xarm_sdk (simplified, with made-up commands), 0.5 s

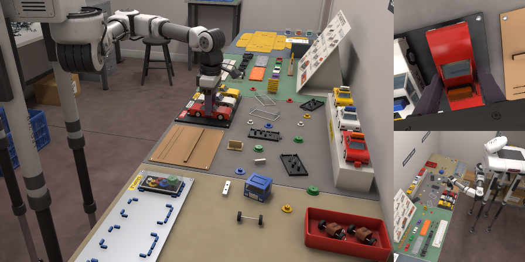R 591 144 842, 1 0 -100, -26 -97 0, 49. Base. Camera 555 -916 1322, -1 88 -47, 100 1 1
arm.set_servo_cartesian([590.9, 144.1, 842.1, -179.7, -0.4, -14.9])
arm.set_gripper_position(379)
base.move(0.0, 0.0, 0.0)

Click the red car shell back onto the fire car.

arm.set_servo_cartesian([591.0, 144.0, 849.2, -179.5, -0.1, -14.9])
arm.set_gripper_position(479)
